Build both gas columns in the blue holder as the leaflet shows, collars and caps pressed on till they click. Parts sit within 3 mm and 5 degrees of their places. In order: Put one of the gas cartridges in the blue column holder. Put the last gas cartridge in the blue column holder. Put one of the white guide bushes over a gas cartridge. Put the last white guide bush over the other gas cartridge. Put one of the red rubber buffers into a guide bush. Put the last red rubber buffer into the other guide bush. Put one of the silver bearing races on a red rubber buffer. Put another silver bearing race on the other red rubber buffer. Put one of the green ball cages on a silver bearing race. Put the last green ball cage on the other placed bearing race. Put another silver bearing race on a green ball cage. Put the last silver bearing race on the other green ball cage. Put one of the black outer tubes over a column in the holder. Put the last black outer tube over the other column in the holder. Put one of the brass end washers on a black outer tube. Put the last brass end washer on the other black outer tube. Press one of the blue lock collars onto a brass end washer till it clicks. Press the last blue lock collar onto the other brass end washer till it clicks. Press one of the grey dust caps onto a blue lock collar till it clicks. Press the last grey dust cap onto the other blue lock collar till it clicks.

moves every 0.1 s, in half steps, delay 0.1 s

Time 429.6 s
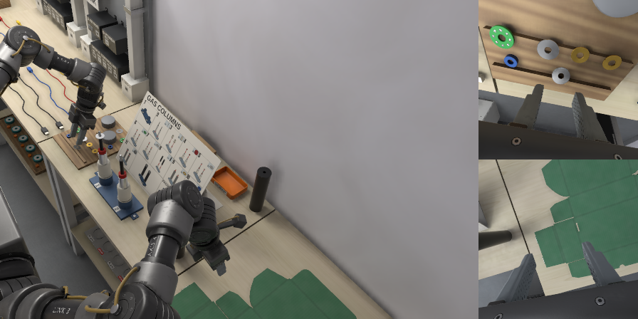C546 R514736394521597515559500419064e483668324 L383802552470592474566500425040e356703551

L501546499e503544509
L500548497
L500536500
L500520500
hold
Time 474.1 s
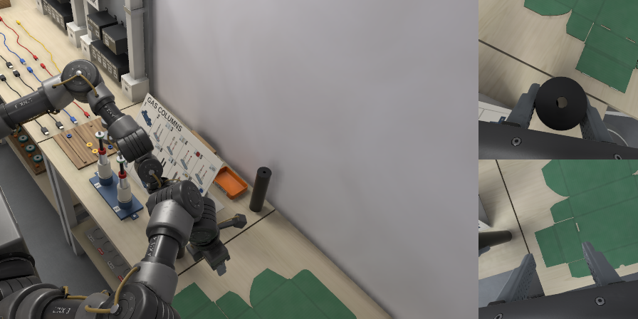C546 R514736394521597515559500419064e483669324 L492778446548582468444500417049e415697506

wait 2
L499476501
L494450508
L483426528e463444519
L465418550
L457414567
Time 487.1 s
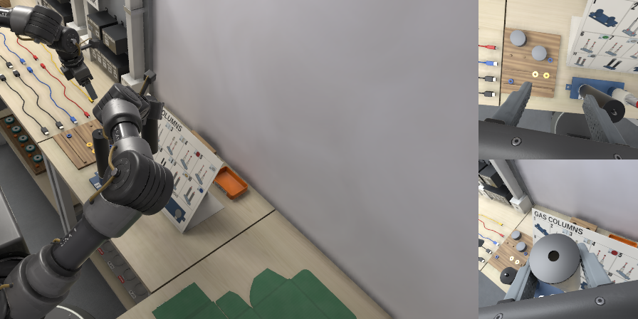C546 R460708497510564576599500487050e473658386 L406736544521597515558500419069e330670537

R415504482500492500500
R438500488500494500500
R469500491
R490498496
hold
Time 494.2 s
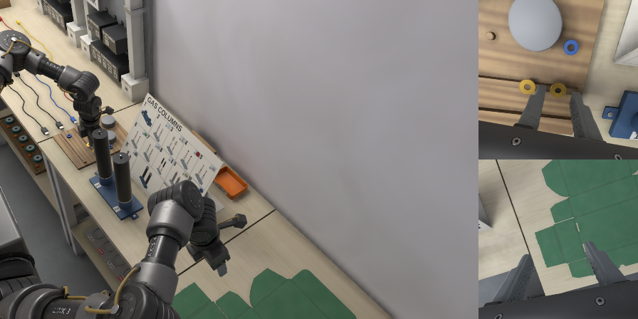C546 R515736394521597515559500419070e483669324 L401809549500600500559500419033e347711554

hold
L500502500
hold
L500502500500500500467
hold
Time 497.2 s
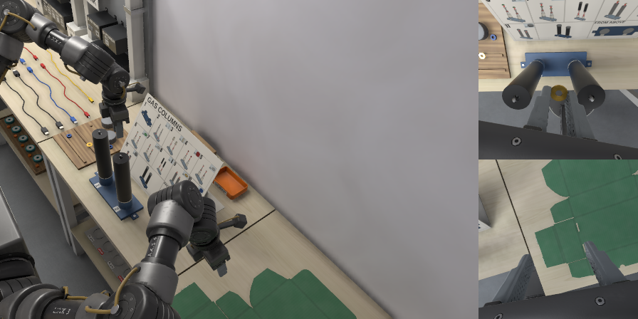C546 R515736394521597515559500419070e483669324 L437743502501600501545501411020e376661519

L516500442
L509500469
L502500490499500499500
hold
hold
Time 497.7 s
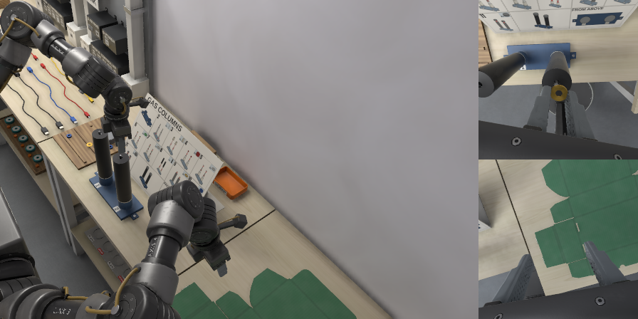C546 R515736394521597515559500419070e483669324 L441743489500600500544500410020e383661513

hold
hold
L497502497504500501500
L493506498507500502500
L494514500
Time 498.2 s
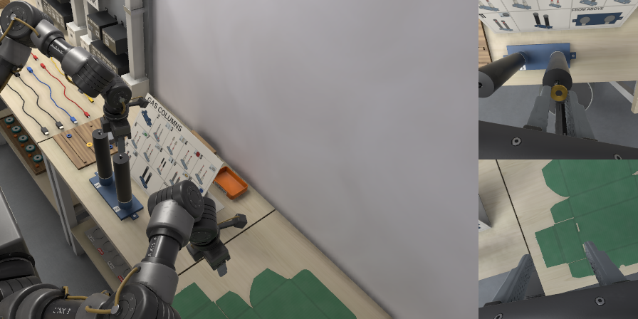C546 R515736394521597515559500419070e483669324 L440743489500600501544501410020e383661513

L497522500503500500500
L500528500
L500532500
L500534500
L500534500
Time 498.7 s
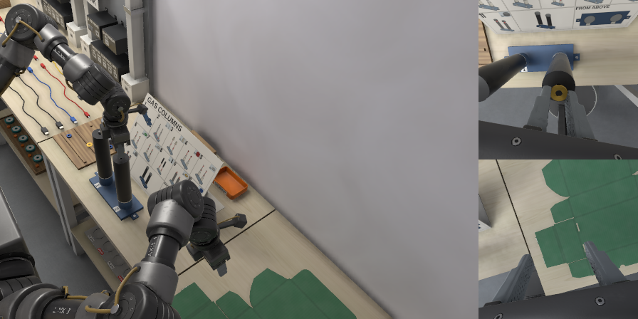C546 R515736394521597515559500419070e483669324 L440749489500600504544504410020e385663514

L500520500
L500508500
hold
hold
L500502500500500500514
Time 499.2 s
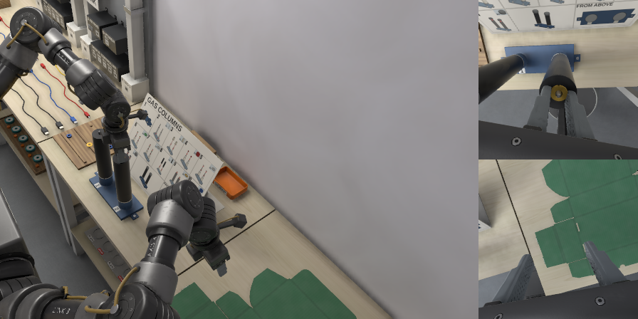C546 R514736394521597515559500419070e483669324 L440753489500600504544503410020e387666515

hold
hold
hold
L499500501
L500484506e490484493
L497468517
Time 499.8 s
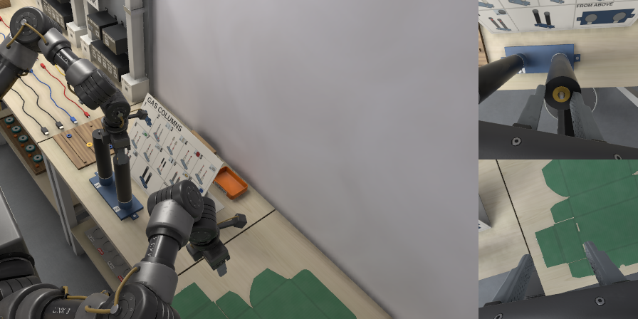C546 R514736394521597515559500419070e483669324 L439753489500600504544503410034e386666516

L488470548
L478486580
L474500603
L474504609
L472510603497500500500
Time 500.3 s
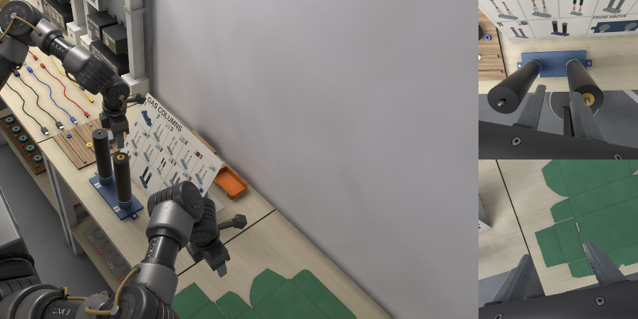C546 R514736394521597515559500419070e483669324 L436749504500600503544503410034e378664521

L465518598e454516539
L459532590
L452544583
L447560571
L444572560500500500500
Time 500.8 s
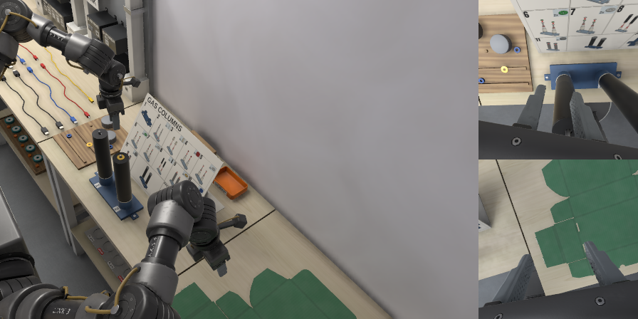C546 R515736394521597515559500419070e483669324 L427755529500600502544502410034e366670532

L445576550e455560552
L443580544e454566550
L441582543500500500500e453564543
L441582543e450568540
L444580543499500499500e451570536
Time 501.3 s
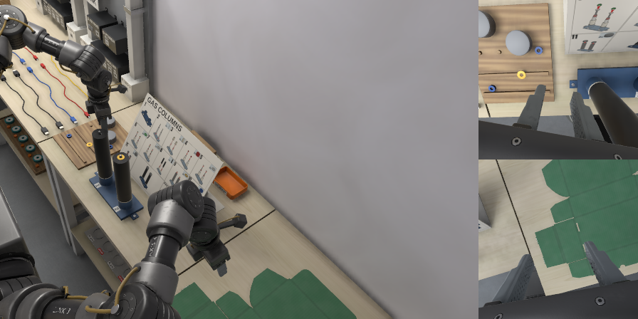C546 R515736394521597515559500419070e483669324 L412775543500600501544501410034e355685544

L443580542e451566530
L444578540e453570526
L447574537500500500500
L456560532
L470542524500500500500e477536508
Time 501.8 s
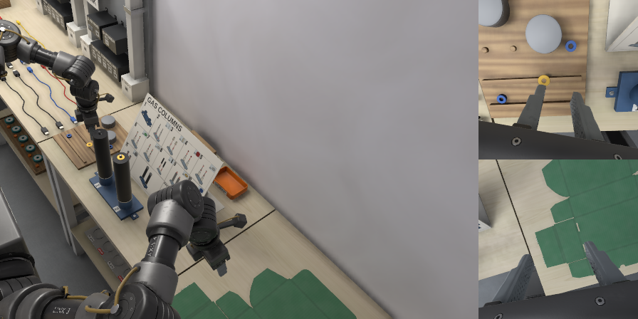C546 R514736394521597515559500419070e483669324 L398796554500600500544500410034e342702552

L484524512
hold
hold
hold
hold
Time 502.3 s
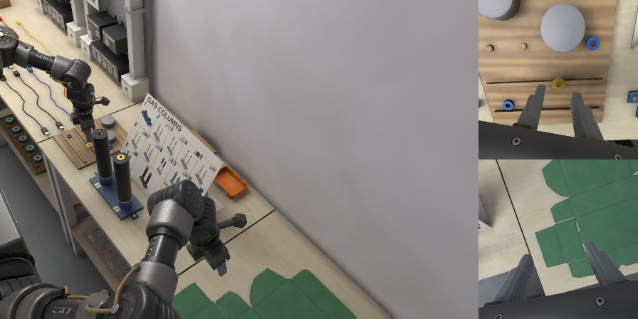C546 R515736394521597515559500419070e483669324 L394802557500600500544500410034e339707554

L499522499
L499544499e503532506
L499550499e501544507
L499536501e501532504
L499520501
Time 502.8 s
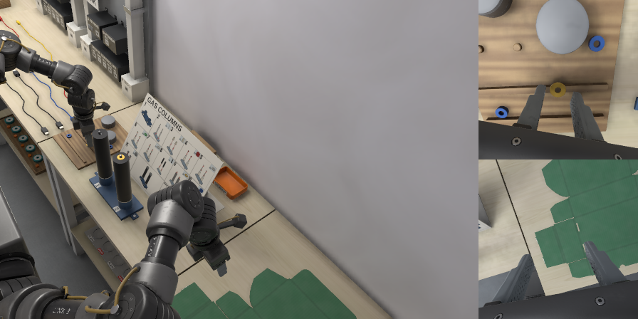C546 R515736394521597515559500419070e483669324 L394809557500600500544500410034e339713554

hold
L501500499500500500466
hold
hold
hold
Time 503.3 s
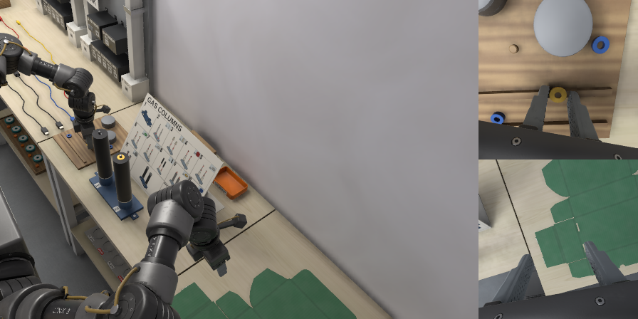C546 R515736394521597515559500419070e483669324 L394811557500600500544500410021e340714555

hold
hold
L500480497
L503454494
L510428485
L515412475
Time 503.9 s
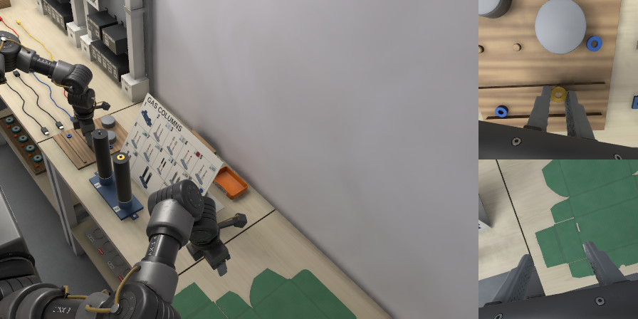C546 R515736394521597515559500419070e483669324 L394805556500600500543500410020e339712554

L520402466e506440489
L520402464e514428483
L523402461e519424479
L525406457e519420473
L529406452e523422469
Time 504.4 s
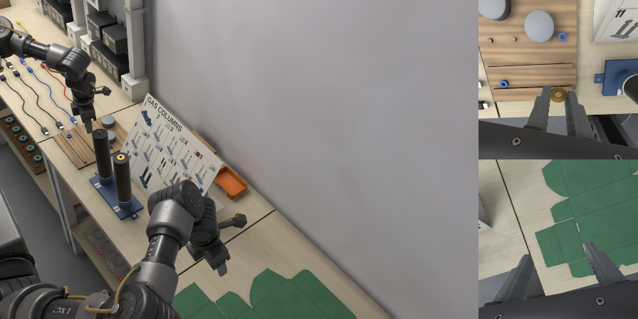C546 R515736394521597515559500419070e483669324 L400780547500600500544500410020e340697551

L531412448e527424465
L535416444e530424462
L536418440e532430461
L538420438e532432455
L538422438e531430448
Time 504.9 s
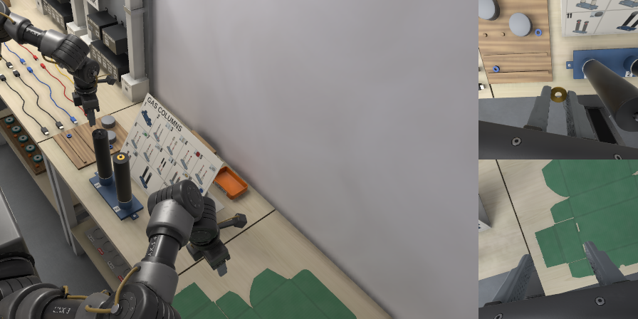C546 R515736394521597515559500419070e483668324 L408758532500600500544501410020e347677542

L538430436e532440450
L539442434e533454457
L533464443
L526484455
L516496476
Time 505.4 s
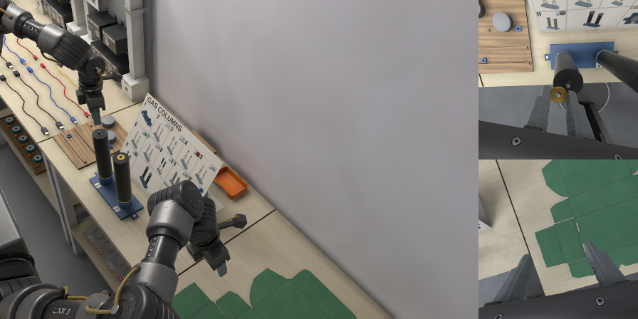C546 R515736394521597515559500419070e483669324 L417743516500600501544501410020e356663530

L506500492
hold
hold
L500512500
L500524500
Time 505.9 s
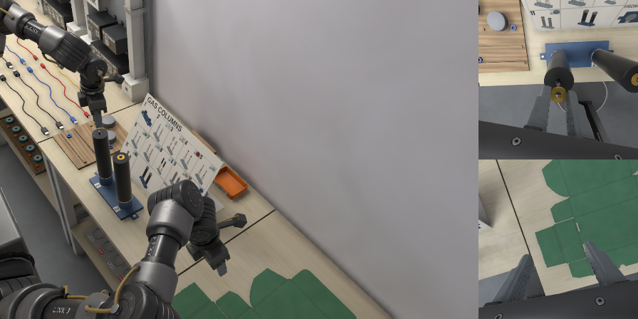C546 R514736394521597515559500419070e483669324 L418743514500600500544500410020e358662529

L499532501
L500534503
L500536500
L500532500
L500522500
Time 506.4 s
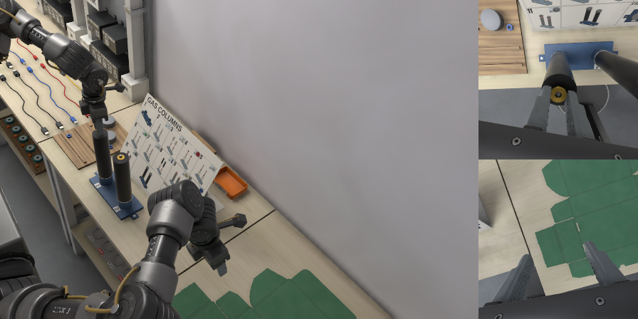C546 R514736394521597515559500419070e483669324 L418752514500600500543500410020e360667532

hold
hold
L499500499500500500515
hold
hold
hold
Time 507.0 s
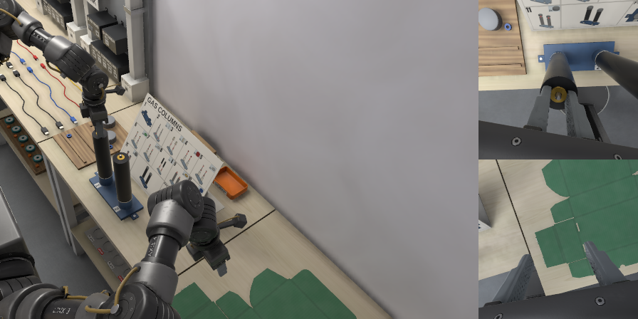C546 R515736394521597515559500419070e483669324 L418753514500600500544500410021e361668533

hold
hold
L499496501
L494480508
L486468517500498500500
L463480542500492500500
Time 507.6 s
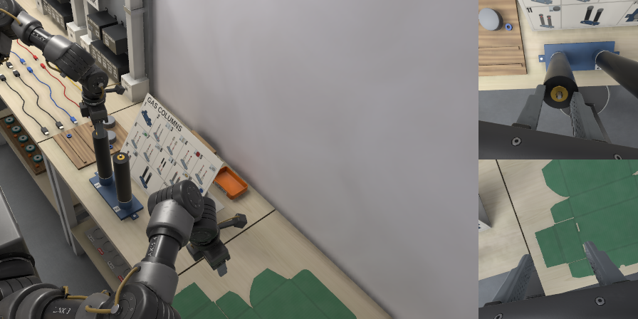C546 R515736394521597515559500419070e483669324 L418752515500600500543500410035e360668532

L440508567500490500500e435514524
L429536580500488500500e427530534
L431554581500488500500e434544539
L434564575500488500500e439552537
L437564573500488500500
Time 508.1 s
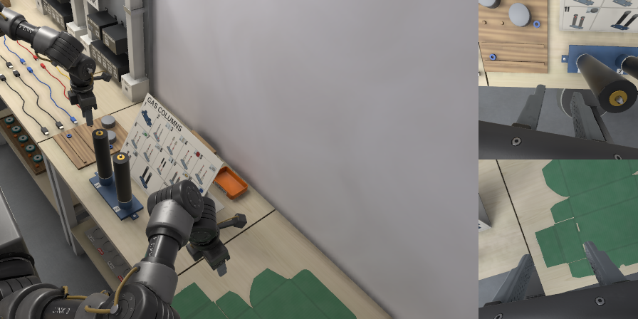C546 R514735394521597515559500419070e483669324 L404756531500600500551500414035e344673539

L437566570501486501500
L438568571503486500497
L441574568503488500500
L442580567500488500500
L445584561500486500495
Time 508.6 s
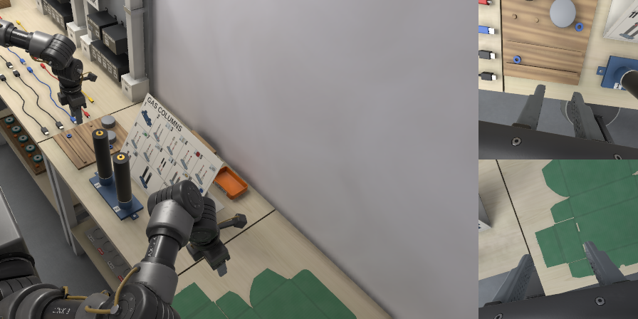C546 R514736394521597515559500419070e483669324 L388774550500600500561500420034e330688547

L450584557501486499493
L454588553503488500500e467570515
L458586549503490500500e474574514
L467572538500490500500e479562510
L477554528500492500500e483544505
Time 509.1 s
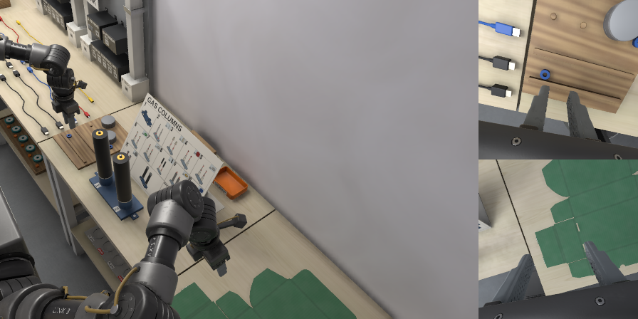C546 R514735394521597515559500419070e483669324 L375796565500600500569500428025e320706552

L487528515
L496508504501498499497
L501498499501500499497
hold
hold
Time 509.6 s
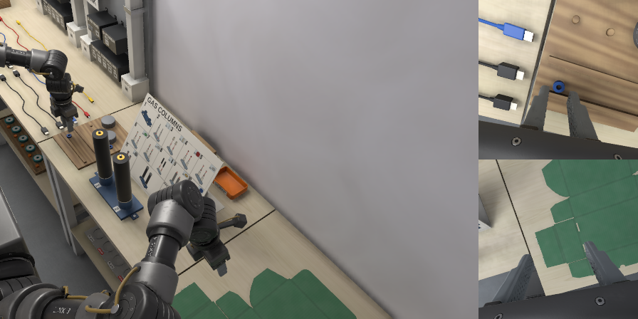C546 R515736394521597515559500419070e483669324 L372803569500600500572500430024e318712552

hold
hold
L501524499
L501546499e508532506
L500548500
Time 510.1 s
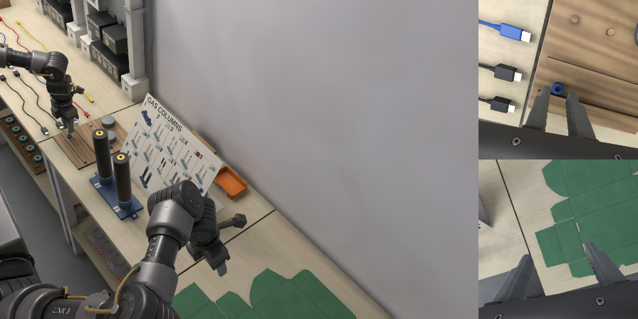C546 R514736394521597515559500419070e483669324 L372807568500600500572500430022e319712553

L499536501
L500520500
hold
hold
L500500500500500500478
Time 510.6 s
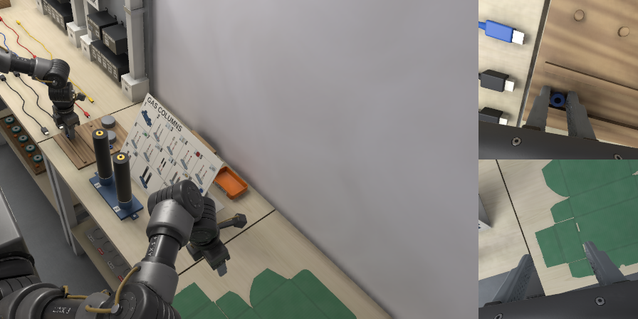C546 R514736394521597515559500419070e483668324 L372813568500600500572500430022e320717553

hold
L500500500
hold
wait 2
L500484500
L503466497
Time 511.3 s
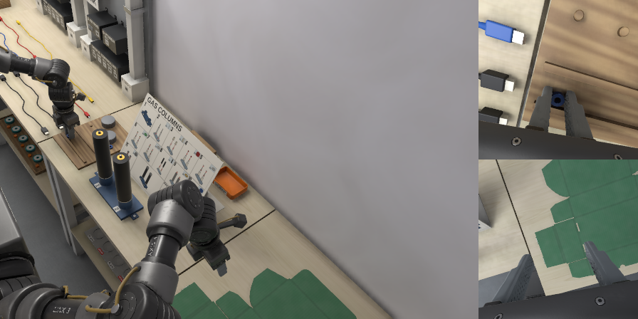C546 R514736394521597515559500419070e483668324 L372813568500600500572500430018e320717553

L519446479500504500500
L536434460500508500500
L549422447500510500500
L553418443499512501500
L553416440499512501500e543442495
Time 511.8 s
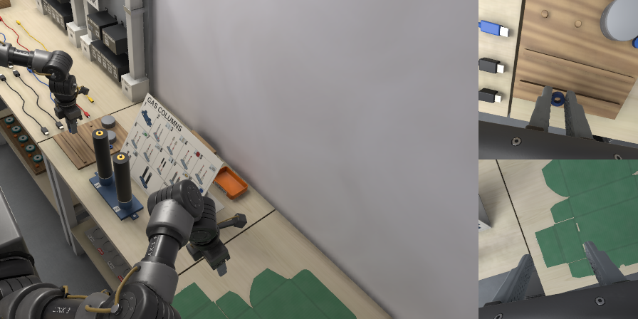C546 R514736394521597515559500419070e483668324 L380797560501600500568500426018e321711553

L552418441499512501500e545426489
L550418443500510500500e548422484
L552416441499510501500e548424481
L552418441499512501500e550420474
L550418443499512501500e549422470
